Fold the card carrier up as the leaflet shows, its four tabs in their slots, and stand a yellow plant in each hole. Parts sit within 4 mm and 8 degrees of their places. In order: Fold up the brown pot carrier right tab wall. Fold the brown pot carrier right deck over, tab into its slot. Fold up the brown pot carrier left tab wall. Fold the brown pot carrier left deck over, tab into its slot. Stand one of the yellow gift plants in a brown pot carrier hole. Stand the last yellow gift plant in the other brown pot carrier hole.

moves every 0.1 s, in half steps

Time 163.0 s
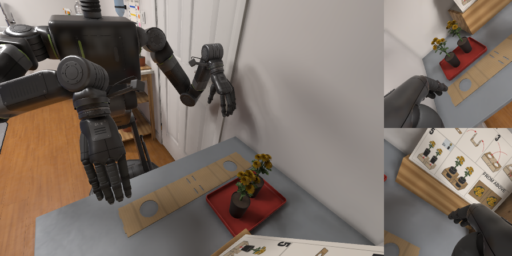C535 R463584320500600500549500413096t515488623i521606624m504606625r487607622l472604602e374558340 L532591419500600500451500587096t515512623i521394624m504394625r487393622l472396602e504607478

R497498501 L497498501
B501497505
B505489518
B510479535
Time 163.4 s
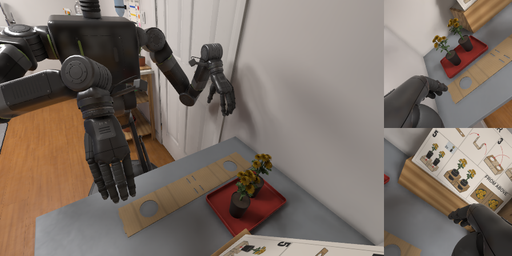C535 R465584320500600500550500414096t515488623i521606624m504606625r487607622l472604602e375558338 L532591420500600500450500586096t515512623i521394624m504394625r487393622l472396602e502607479

B514470551
B518464561
B520460567
B520460567
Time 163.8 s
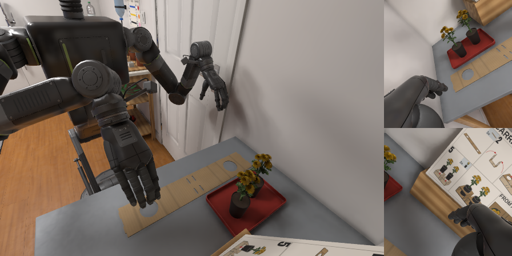C535 R478584317500600500566500425096t515488623i521606624m504606625r487607622l472604602e385558321 L525591429500600500434500575096t515512623i521394624m504394625r487393622l472396602e488607481

B517464562
B514471550
B510480534
B505490516
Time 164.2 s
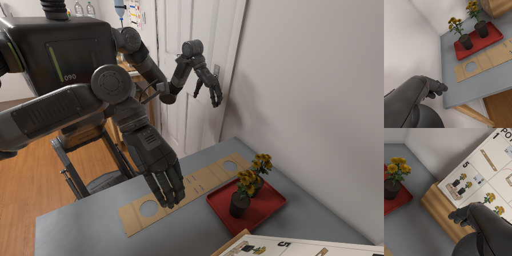C535 R488584317500600500575500434096t515488623i521606624m504606625r487607622l472604602e398558308 L520591434500600500425500566096t515512623i521394624m504394625r487393622l472396602e474607481

hold
hold
L499498504
hold
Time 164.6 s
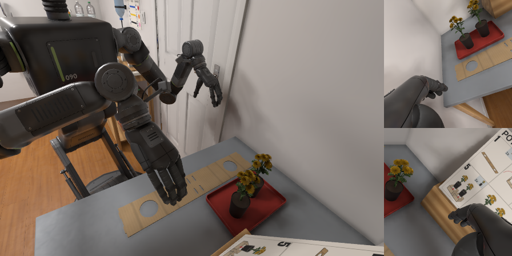C535 R488584318500600500575500434096t515488623i521606624m504606625r487607622l472604602e398558307 L520591435500600500425500566096t515512623i521394624m504394625r487393622l472396602e473607481

hold
hold
hold
hold
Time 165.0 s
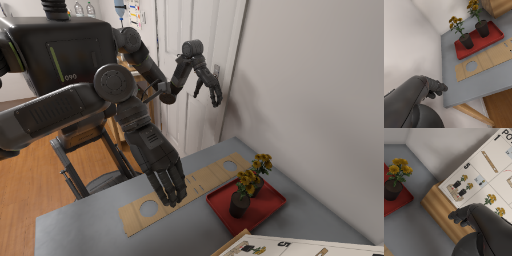C535 R488584318500600500575500434096t515488623i521606624m504606625r487607622l472604602e398558307 L520591434500600500425500566096t515512623i521394624m504394625r487393622l472396602e474607481

R497494501e497486497 L497494501e502494507
R497480501e493450491 L496482499e501474526
R496462499e489414489 L496464499e502448544
R496448499e488398491 L497448501e504430551
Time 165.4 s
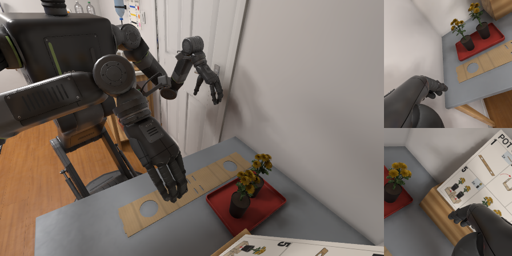C535 R488579318500600500575500434096t515488623i521606624m504606625r487607622l472604602e397549306 L520586434500600500425500566096t515512623i521394624m504394625r487393622l472396602e474602485

R494446498e489402496 L497444501e505426547
R496450499e492412499 L497450501e502428546
R498462499e494426500 L498462499e495434545
Re496448500 L496480499e495452541
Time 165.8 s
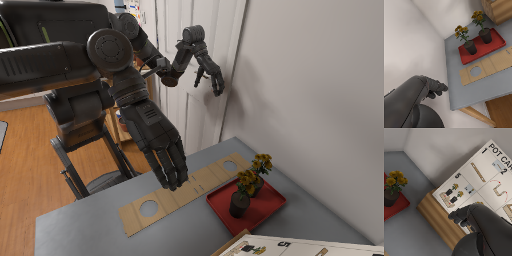C535 R488570318500600500575500434096t515488623i521606624m504606625r487607622l472604602e396531305 L520577435500600500425500566096t515512623i521394624m504394625r487393622l472396602e475587495

Le498474527
hold
hold
L498496499
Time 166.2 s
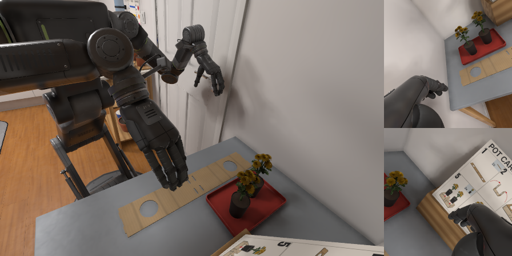C535 R488570318500600500575500434096t515488623i521606624m504606625r487607622l472604602e395528305 L520577434500600500425500566096t515512623i521394624m504394625r487393622l472396602e475584498

R496496499
hold
Ri498500500m500487500r500495501
Ri496500500m500461491r500472499l501485506
Ri495500500m501443468r501440477l505454502
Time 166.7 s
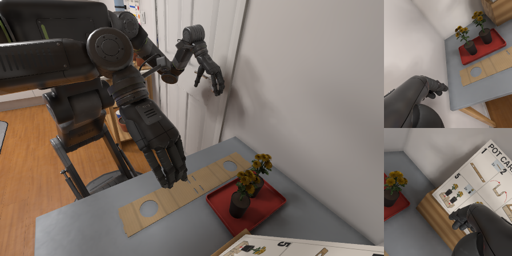C535 R488570318500600500575500434090t515488623i518605624m504579622r487589622l472596606e395528305 L520577435500600500425500566096t515512623i521394624m504394625r487393622l472396602e475584498

Rm502453453r502441452l507437478
Ri498500500m502476459r505465447l506452454
Rr503492467l504480457
Rr500499491
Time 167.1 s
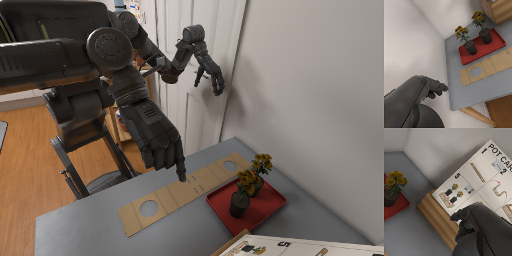C535 R488570318500600500575500434072t515488623i516605624m506543575r491540568l478538564e395528305 L520577434500600500425500566096t515512623i521394624m504394625r487393622l472396602e475584498

Rr500500498l501500496
R495506502t500504501i500496501r499500498l501501497 L498502489499494502500t500496501i500504501m500504500r500505500l500503502e504496501
R487524512500504500500t500510501i499490501 L499514463495482507500t500490501i500510501m500510500r500510500l500507504e514488503
R478542519500508500500t500511501i500489501l500501498 L500526440491470512500t500489501i500512501m500512500r500512500l500509504e523482500
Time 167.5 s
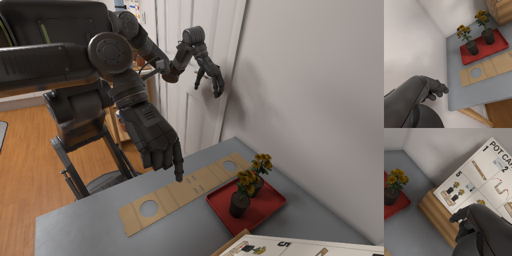C535 R487573319500600500574500433061t515495624i515598625m506543574r490540566l479539560e395529305 L520579430497600498420499560089t515505624i521402626m504400625r487400622l472400605e476583498

R474550522500510500500t500512500i500487497 L499534431488464515500t500487500i500512500m500512500r500512500l501509504e522494483
R476552523500508500500t500511495i500487489 L499534431488462515500t500488500i500511500m500512500r500512500l501508503
R475550525500508500500t500512488i501486483 L499534429488464515500t500488500i500511500m500512500r500512500l500509502
R475550525500508500500t501512483i501489486 L499532429489464513500t500487500i500511500m500512500r500512500l500512501
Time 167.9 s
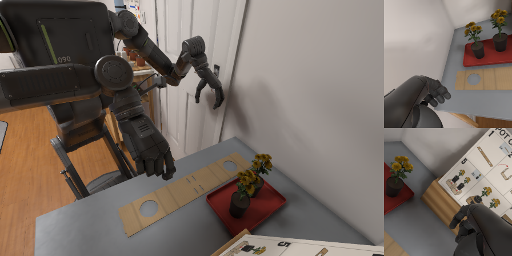C535 R483583324500600500571500429039t515508620i516581615m506543574r490540566l479539560e394534305 L520586418489599489409494540063t515492624i521415626m504414625r488414622l473410609e479584491

R476550523500508500500t500509487i501490493 L499532431489464513500t500488500i500511500m500512500r500512500l500514501
R475552525500508500500t501511492i500497498 L499534431488462515500t500498500i500503500m500504500r500505500l500506500
R475550525501508498500t500503498i500496500 L499534431488462515500t501487498i500507499m500503499r500505500l500505500
R475550525501508498500t500504499 L499534431488464515500t500499500i500504500m500503500r500503500
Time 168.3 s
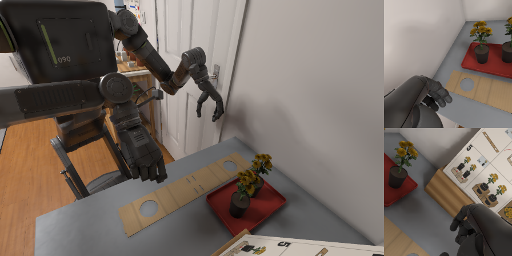C535 R478595329500600500566500425023t516520607i516573608m506543574r490540566l479539560e394540306 L520594401482596476402485514040t516479624i521425625m504423625r488424622l472423609e478590476

R476550523500510500500t500499499i501498499 L497536430489464513500t500497500m500505500l500503500
R476552523500510500500t500508498i501492497m500500498r500501498l500500498 L497536430491464514500t500492499i500505500m500503500r500502500
R476552523500508500500t500502500i500499500m500501500r500501500l501500500 L499538431490462515500t500501500i500501500
R477552521500506500500t500503500i500495499m500500499r500500499l500500499 L501536432492464516500t500501500
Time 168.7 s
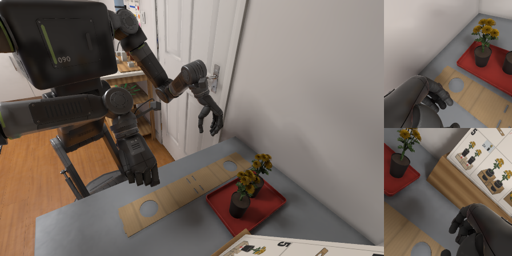C535 R474605333500600500561500421017t516524606i517568607m506544574r490541565l479539559e394546307 L520602387480591465404475490033t515476624i521429625m504427625r488427622l472425609e474594461

R479550522500508500500t500498501i499504502m500500501r500500501l500500501 L499538429492464516500i500498500
R479554522500508500500 L500542427493464519500
R481554521500506500500 L500546427497466520500e496492432
R483554517500506500500i500501500 L503548431501470524500e518476443
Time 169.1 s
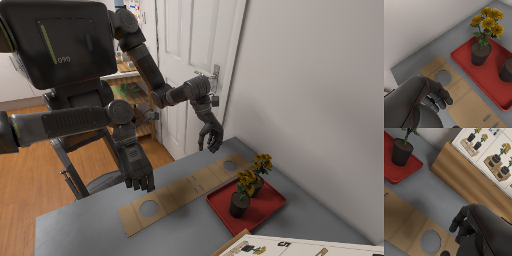C535 R470616337500600500557500418020t516523606i517571608m506543574r490540566l478539560e394553309 L521611372477587457413462469037t515479624i521428625m504427625r488427622l472425609e471595447

R485556516 L508552435508478529500e538460446
R489558511500504500500 L512552447516486532500e549448446
R493560506 L512550457519494533500e553438445
R497550503 L511540472519500529500e546440453
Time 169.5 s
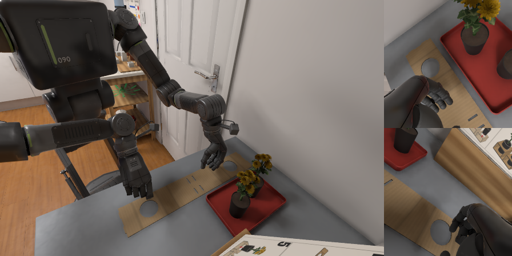C535 R469628339500600500555500417020t516522606i517571608m506543574r490540566l478539560e394559312 L523622362461585464426448457037t515479624i521428625m504427625r488427622l472425609e480585436

R497528501 L507520488511502517500e528462472
hold
hold
hold
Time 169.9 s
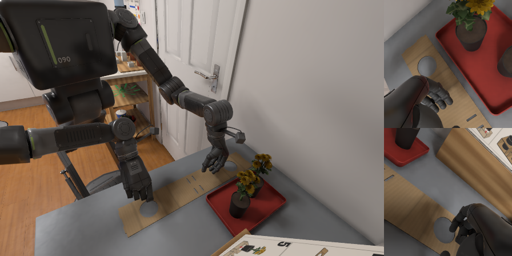C535 R468631339500600500556500417020t516522606i517571608m506543574r490540566l478539560e394561313 L523623361457584466429446456037t515479624i521428625m504427625r488427622l472425609e483581432

hold
hold
hold
R500496500
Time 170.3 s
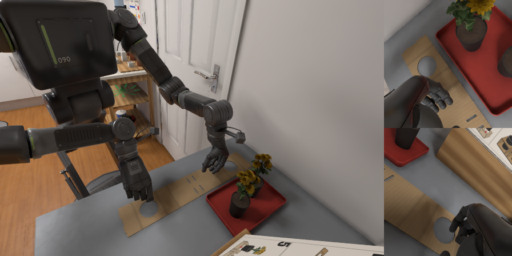C535 R469631339500600500555500417020t516522606i517571608m506543574r490540566l478539560e394561313 L523623361457584466429446456037t515479624i521428625m504427625r488427622l472425609e483581432

L497496501
hold
hold
hold
L496530499e504498506
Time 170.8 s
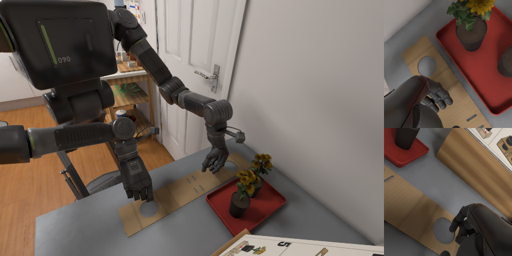C535 R469631339500600500555500417020t516522606i517571608m506543574r490540566l478539560e394561313 L523623361457584466429446456037t515479624i521428625m504427625r488427622l472425609e483581432

L494556498500498500500e502502507
L496554500
L497530501
L497514501
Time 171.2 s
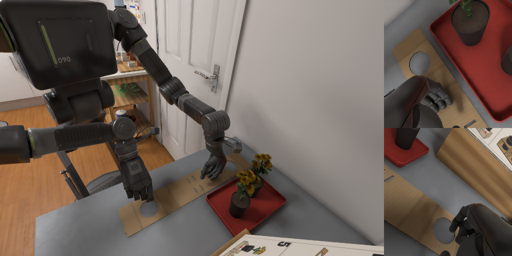C535 R469631339500600500555500417020t516522606i517571608m506543574r490540566l478539560e394561313 L523632361457584466429446455036t515479624i521428625m504428624r488427622l472425609e483581433

R496496499 L496512500m500500501
R491498495 L489512496
R485498490 L480510490
R479500488 L473510486i500497501m500497502
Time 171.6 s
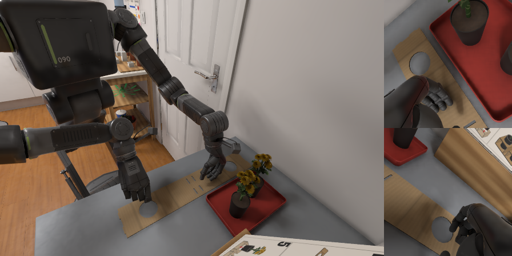C535 R467630338500600500555500417020t516522606i517571608m506543574r490540566l478539560e393561312 L522633360458584466428447455034t515479624i521429625m504430624r488427622l472425609e483581433

R479498488 L472510485m500496502
R486498492 L476510491i500496501
L482508495m500495502
L489498500
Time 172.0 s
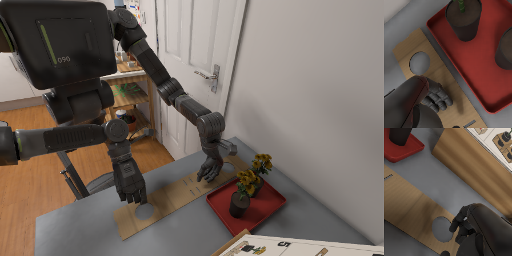C535 R465630336500600500555500417020t516522606i517571608m506543574r490540566l478539560e390560311 L519633358458584466428447455035t515479624i521429625m504429625r488427622l472425609e482582432

L491488501i501496500
L495488502m500495501
Li501500500m500498500
Li500502500m500502499
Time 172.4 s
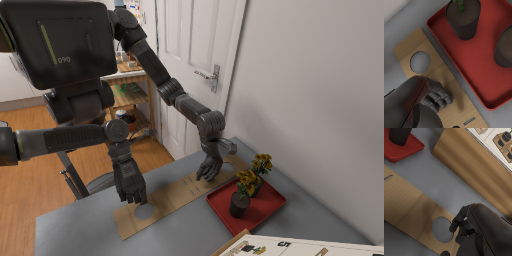C535 R465630336500600500555500417020t516522606i517571608m506543574r490540566l478539560e390560311 L519631358457584466429446455039t515479624i522426626m504424626r488427622l472425609e482582432

R497498501
hold
hold
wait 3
R499530502 L502496501
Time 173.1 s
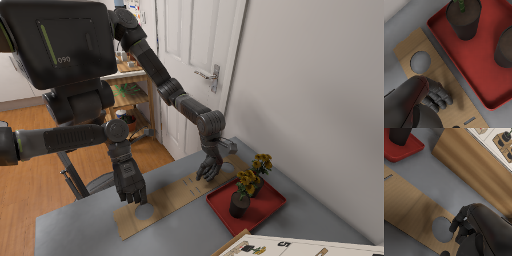C535 R465631336500600500555500417020t516522606i517571608m506543574r490540566l478539560e390560311 L519631358457584466429446455037t515479624i521427625m504427626r488427622l472425609e482582432

R501556503 L504498501
R501554503 L504504501
R500528500 L501510503
R500514500 L499514502
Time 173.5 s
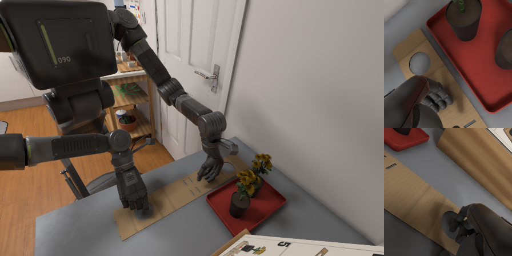C535 R465640336500600500555500417020t516522606i517571608m506543574r490540566l478539560e391564313 L520632358457584466429446455036t515479624i521428625m504428625r488427622l472425609e482582432

R497512501 L497514501
R497508501
Rt501500500
Li499497500
Lm500496501
Li499496501
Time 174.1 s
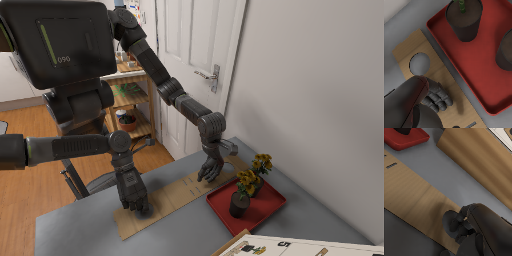C535 R465641336501600500555500417020t516523606i517571607m506543574r490540566l478539560e391565314 L520633358458584466428447455034t515479624i521429625m504430624r488427622l472425609e482582431

Rt501505500i500496501 Li500496501m500495501
Li500496501m500494502
Li500495501
Ri500496501 Lm500493502
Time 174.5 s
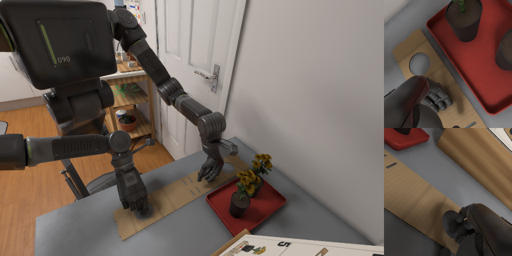C535 R465641336501600500555500417014t517527606i517568607m506543574r490540566l478539560e391565314 L520633358458584466428447455035t515479624i520429625m504430625r488427622l472425609e482582431

Ri500496501 Li501495501
Rt500502501i500496501 Lm500493502
Rt500503501i500496501 Li501495501
Ri500496501 Li501494501m500492502
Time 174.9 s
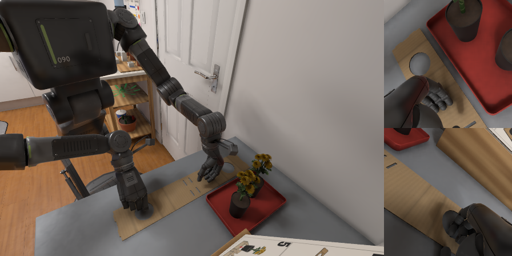C535 R465641336501600500555500417010t517528606i518564607m506543574r490540566l478539560e391565314 L520633358458584466428446455035t515479624i521429625m504429625r488427622l472425609e482582431

Rt500504500i500496501
R497506501i500495501 Lm500492502
Rt500501500i500499500 Lm500492502
Rt501503498i501497498m500500499r500500499l501500499 Li501494501m500491502
Rm500500497r500500498l501500498
Rt501504498i501495498r500500497l501500497
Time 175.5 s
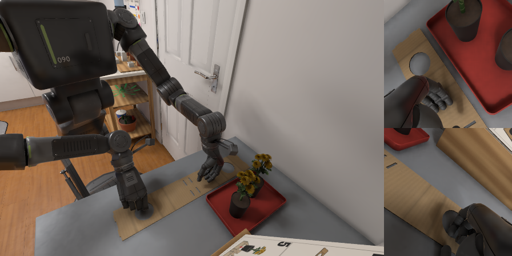C535 R465641337501600500555500417007t518531606i518562607m506543573r490540565l479539559e391565314 L520632358458584466428446455036t515479624i521428625m504429625r488427622l472425609e482582431

Rm500500497r500500497 Li501494501
hold
Rt500505498i501493498m500500497r500501498l500501498 Li501494501m500491502
R499504502
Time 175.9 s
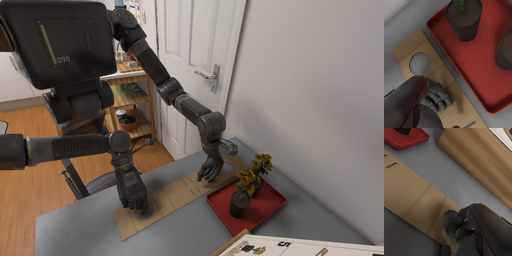C535 R465641337501600500555499417007t517531606i518562607m506543569r490541562l479540556e391565314 L520632358458584466429446455036t515479624i521428625m504428625r488427622l472425609e482582431

R499494502t500506497i501491497m500500497r500501498l500501498
R499482502
R502470501t501508496i502491496m500501498r500501498l500500498 Lm499490503
R503464503499498502500 Li501493501
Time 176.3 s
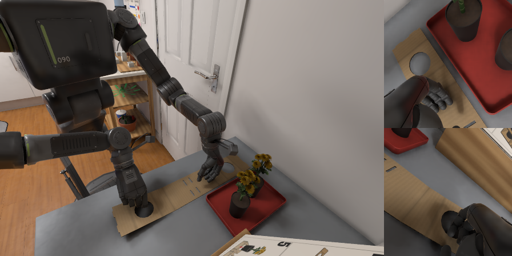C535 R465637337500600500555500417007t518531607i518562608m506544567r490542560l478540554e391563313 L520632358458584466429446455036t515479624i521428625m504428625r488427622l472425609e482582431

R507468505495498509500t501509496i502489495m500501498r500501498l500501498
R509474505490500515500
R510478506487500518500t500511495i502488494m500500498r500500498
R510480506487500518500i503487493l500500499 Lm500490502
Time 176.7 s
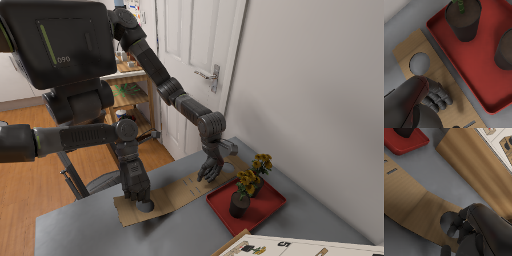C535 R466632337490599493556500417007t518531607i518562609m506545565r490542558l478541552e396560315 L520632358458584466428446455037t515479624i521427625m504428625r488427622l472425609e482582431

R510482508488498519500e545480522 Li502494501
R510482508488498521500t500512494i502487492m500500499r499501498e550470521
R512482509486498520500e550474526
R512484509486500520500 L497514503m500490502
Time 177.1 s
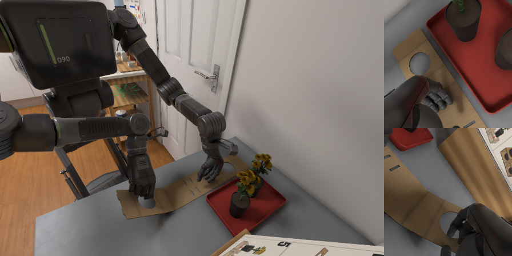C535 R467629338477596484556500417007t518531607i518562609m506545563r489543556l478541551e406556319 L520632358458584466429446455037t515479624i521428626m504428625r488427622l472425609e482582431

R514482509484500524500
R517480511480500529500 Li501494501
R519480512480498531500
R517484513481498527500
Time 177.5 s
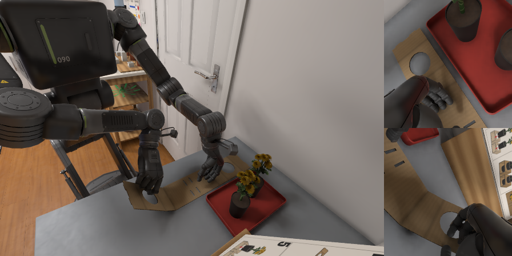C535 R470625340459587473556500417007t517531607i518562609m506545563r489543556l478541551e416554328 L520632358458584466429446455037t515479624i522428626m504428625r488427622l472425609e482582431

R512488509489498517500
Li500494500
hold
R500500500500500500500
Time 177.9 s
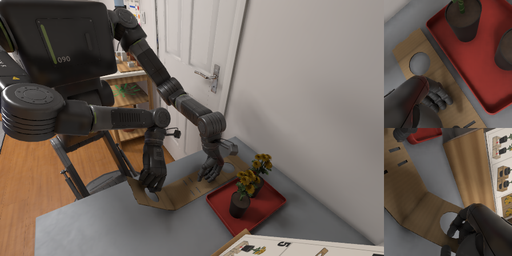C535 R470624340455584469556500417007t518531607i518562609m506545563r489543556l478541551e419553332 L520632358458584466428446455036t515479624i521427625m504428625r488427622l472425609e482582431

Lm501489503
Li500494501
R498502499504500495500t500506497i501493496
R493506495509500486500t501500500i500499500
R490508494513498482500t500499500i500501500
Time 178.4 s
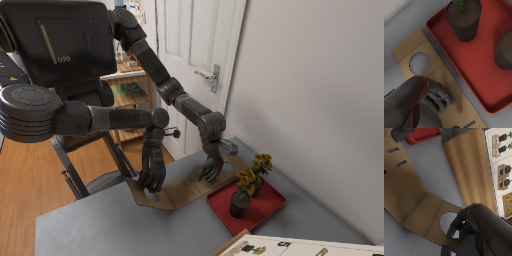C535 R470625340457586472555500417007t517531607i518562609m506545563r489543556l478541551e418553330 L520632358458584466428446455037t515479624i521427625m504428625r488427622l472425609e482582431

R488510493515498478500t500498500i500502500
R488510491515500478500t500497500i500503500m500500501r500500501
R488512491515502478500t499492500i499508499m500499505r500500503l501499504
R488512491514500480500t499488501i499513499m500500506r500499504l500499503 Li499494501
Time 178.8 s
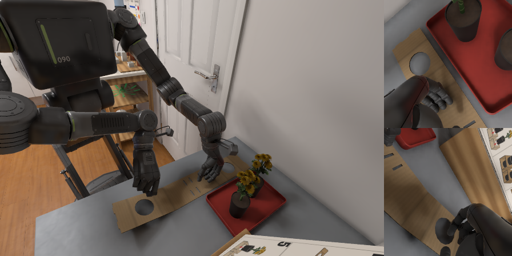C535 R468627339471594481556500417013t517527607i518565609m506544565r489543557l478541552e410554322 L520632358458584466429446455037t515479624i521427625m504428625r488427622l472425609e482582431

R488514493515500478500t498489501i498513499m500500506l501497504
R490514492514500480500t498493500m500500506r501497504l501498503
R491514495513500482500r501498504l501499503
R493512495512500481500t500499499r500499505 Li500495501m501489503
